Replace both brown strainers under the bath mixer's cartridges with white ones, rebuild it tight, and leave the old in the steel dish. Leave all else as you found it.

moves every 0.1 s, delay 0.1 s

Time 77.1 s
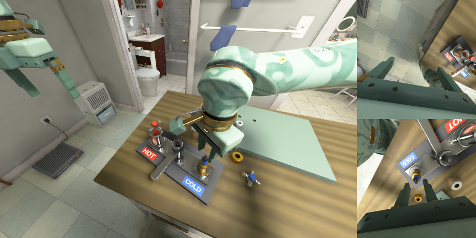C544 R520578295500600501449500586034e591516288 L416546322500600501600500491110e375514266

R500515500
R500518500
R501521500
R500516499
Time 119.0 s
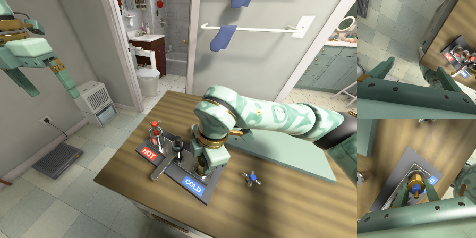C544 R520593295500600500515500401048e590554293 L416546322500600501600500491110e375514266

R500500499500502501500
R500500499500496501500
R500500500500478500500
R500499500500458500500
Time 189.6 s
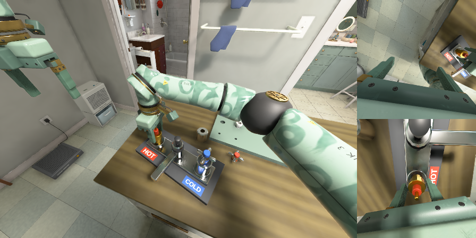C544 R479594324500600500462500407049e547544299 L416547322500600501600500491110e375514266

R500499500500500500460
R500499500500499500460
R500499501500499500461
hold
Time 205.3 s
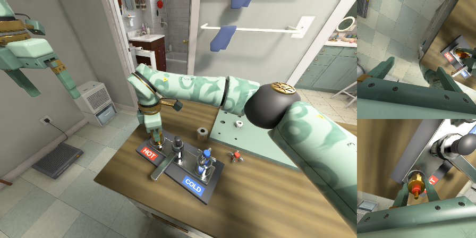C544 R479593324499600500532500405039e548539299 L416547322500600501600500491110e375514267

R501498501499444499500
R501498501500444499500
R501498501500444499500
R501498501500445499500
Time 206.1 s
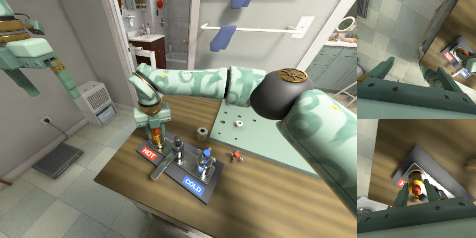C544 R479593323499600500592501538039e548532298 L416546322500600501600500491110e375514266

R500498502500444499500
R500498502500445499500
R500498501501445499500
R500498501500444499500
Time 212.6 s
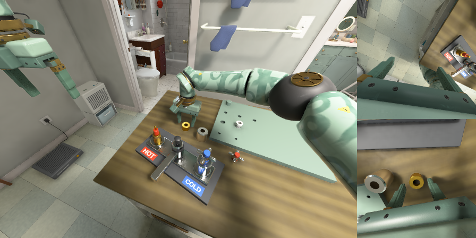C544 R510603350500600500409500541056e560533299 L416546322500600501600500491110e375514266

R487462488500509500478e499481496
R479462481500515500500
R473466475500519500500
R468470471500520500500
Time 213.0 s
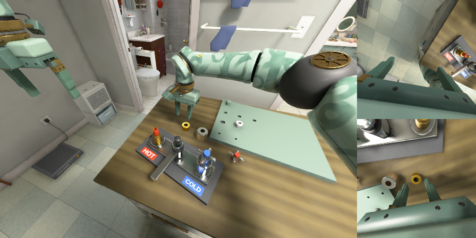C544 R504588346500600500415500553034e559525298 L416547322500600501600500491110e375514266

R466477469500519500500
R466484468500519500500
R467492470500519500500
R470498473500520500500
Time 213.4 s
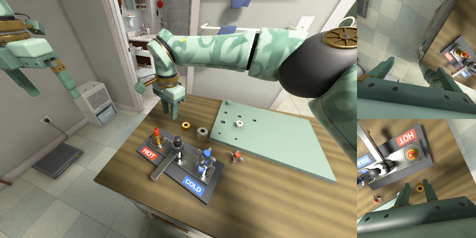C544 R490578333500600500434500575034e553518296 L416547322500600501600500491110e375514266

R477501478500517501500
R485503485500513501500
R492503492500508500500
hold
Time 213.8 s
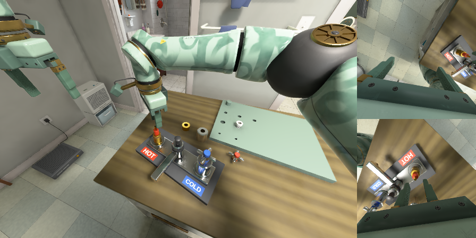C544 R480577324500600501454500589034e547518295 L416547322500600501600500491110e375514266

R499500499
hold
hold
R500503499
R499507499499500501500
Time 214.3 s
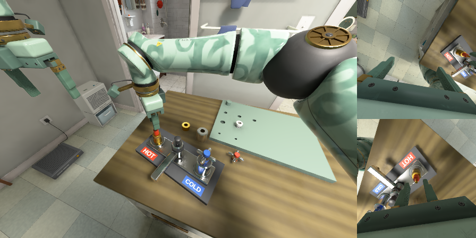C544 R479578323500600500457500590034e546518295 L416547322500600501600500491110e375514266

R500512499
R500516500500500500500
R500519499
R500520499
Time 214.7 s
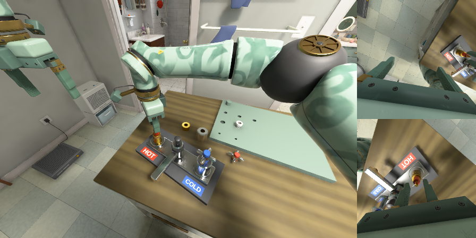C544 R479583323500600500457500590034e546521295 L416547322500600501600500491110e375514266

R501514499
R501507500
hold
hold
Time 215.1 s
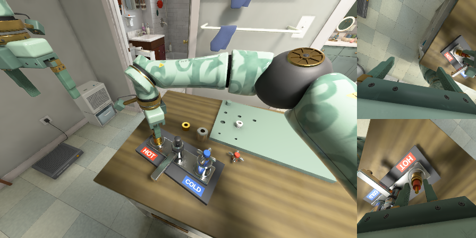C544 R479589323500600500457500590034e546524296 L416547322500600501600500491110e375514266

R500499499500500500466
hold
hold
hold
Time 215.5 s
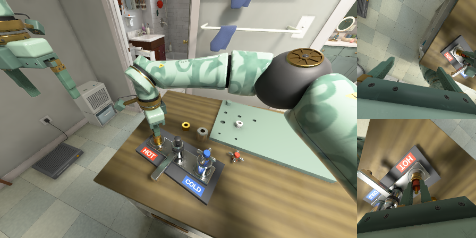C544 R479589323500600500457500590018e546525296 L416547322500600501600500491110e375514266

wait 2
R500493500
R500486500
R500481499
R501480499
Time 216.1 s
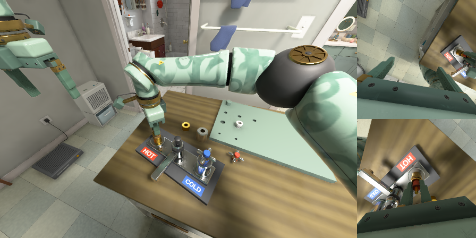C544 R479587323500600500457500590018e546523296 L416547322500600501600500491110e375514266

R506483501500501500500
R513487503500502500500
R525492505500504500500
R535496508500505500500
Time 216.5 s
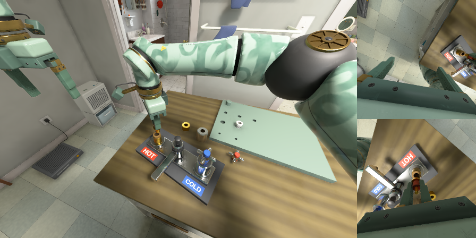C544 R482580324500600500458500591018e549519295 L416547322500600501600500491110e375514266

R544499511500505500500
R550500512500506500500
R552502512499506500500
R551504512499505500500
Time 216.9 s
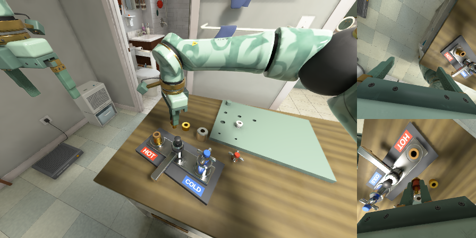C544 R499579328499600500465499594018e564517296 L416547322500600501600500491110e375514266

R551506513500505499500
R551506513500506499500
R551506512500506500500
R551507512500506500500
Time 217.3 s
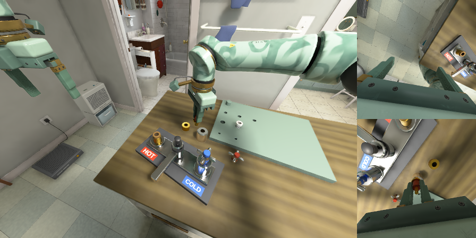C544 R521581334500600500473500596018e581518293 L416547322500600501600500491110e375514266

R551508513500506500500
R550508513500505500500
R550508513500505500500
R551508513500506499500
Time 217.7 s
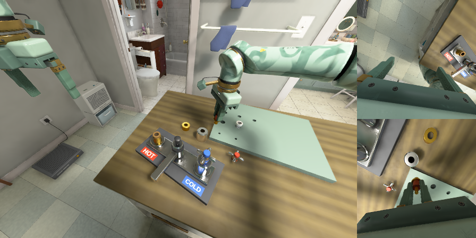C544 R543585340499600500481500598018e595521289 L416547322500600501600500491110e375514266

R551507513500506499500
R550507513500506500500
R546507511500506500500
R541506510500505500500
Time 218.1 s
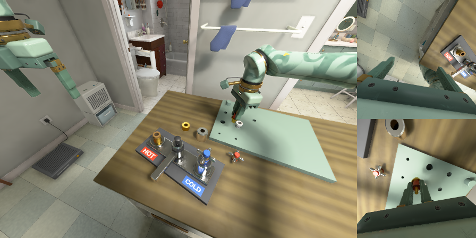C544 R564589345499600500489500599018e603524284 L416547322500600501600500491110e375514266

R529504507501504499500
R518503504501503499500
R508501502
hold
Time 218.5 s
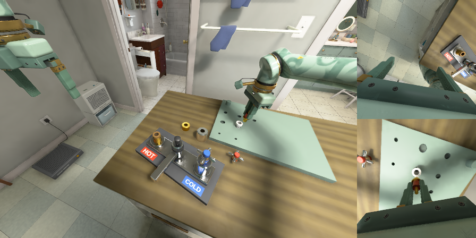C544 R578591349500600500496500600018e607526282 L416547322500600501600500491110e375514266

hold
hold
hold
R494501499
R489502500
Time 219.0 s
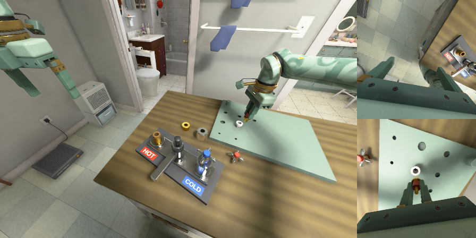C544 R578591349500600500496500600018e607526282 L416547322500600501600500491110e375514266

R486503500
R487503500
R492502500
hold
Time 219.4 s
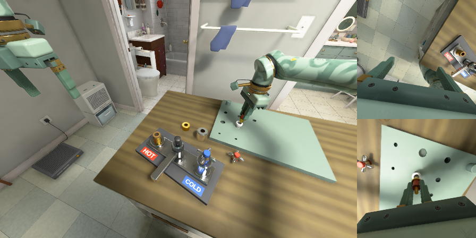C544 R573593349500600500496500600018e605527284 L416547322500600501600500491110e375514266

hold
hold
hold
R501501500
R501502500500499500500
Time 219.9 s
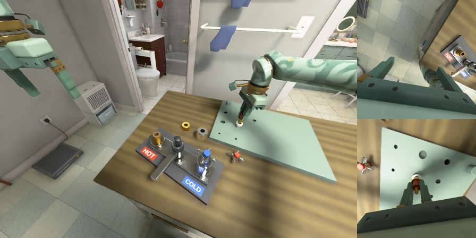C544 R573593349500600500496500600018e604527284 L416547322500600501600500491110e375514266

R500504499500496500500
R500505499500494500500
R500505499500493500500
R500505500500492500500
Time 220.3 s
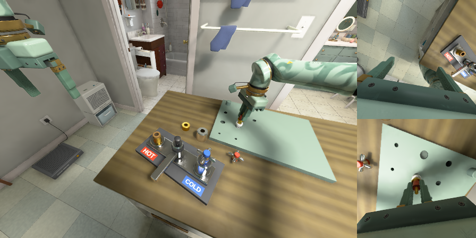C544 R573595349500600500490500599018e604528285 L416547322500600501600500491110e375514266

R500505500500491500500
R500505499500490500500
R500505499500490500500
R500505499500491500500
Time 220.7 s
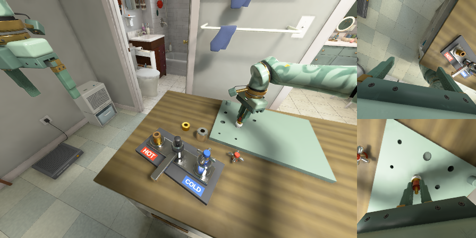C544 R573598349500600500476500597018e604529285 L416547322500600501600500491110e375514266

R500504500500491500500
R500504500500490500500
R500505500500490500500
R500505499500491500500
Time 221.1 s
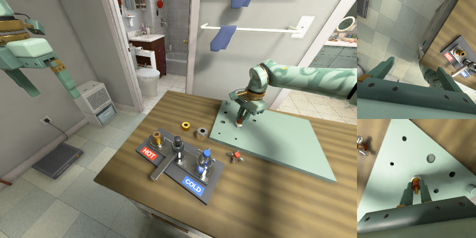C544 R573600349500600500463500593018e604530285 L416547322500600501600500491110e375514266

R500504499500494500500
R500504499500497500500
R500500500500501500500
hold
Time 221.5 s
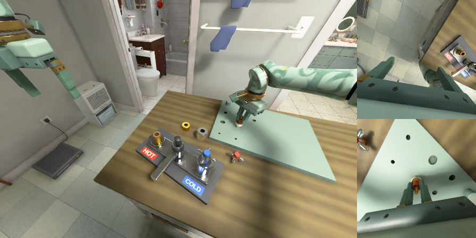C543 R573600350500600500456500590018e604530286 L416547322500600501600500491110e375514267

hold
hold
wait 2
R500500500500500500516
hold
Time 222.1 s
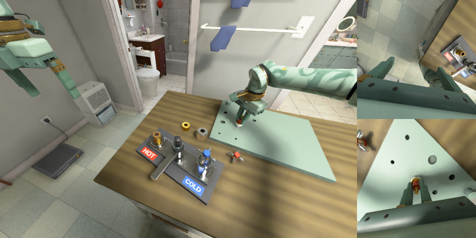C544 R573600349500600500457500590018e604530285 L416547322500600501600500491110e375514266

hold
hold
R500496499
R500488499
R500479499
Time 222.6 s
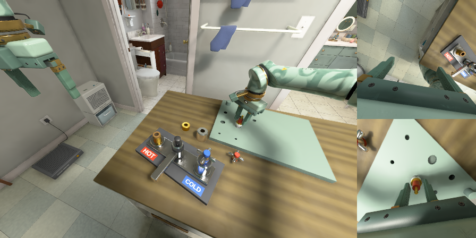C544 R573600349500600500457500590034e604530285 L416547322500600501600500491110e375514266

R500474500
R498475499500501500500
R493478497500503500500
R483483495500505500510
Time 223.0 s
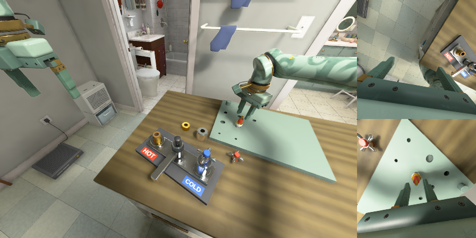C544 R572590349500600500458500591034e604525284 L416547322500600501600500491110e375514266

R470488491500507500500
R459491488500509500500
R452494486500511500500
R448496485499511500500
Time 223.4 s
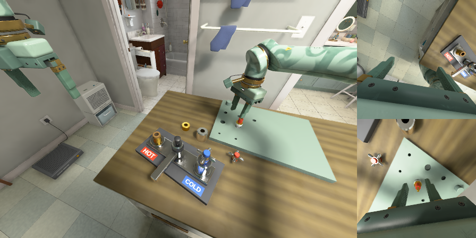C544 R561585346500600500467500594044e600521285 L416547322500600501600500491110e375514266

R446499484499511500500
R446500484500510500500
R446502484500510501500
R446502484500511501500
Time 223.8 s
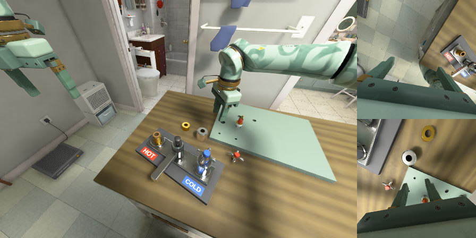C544 R538584340501600500482500598044e590520290 L416547322500600501600500491110e375514266

R446503485500511500500
R446504485500510500500
R446504485501510500500
R446504485501510500500
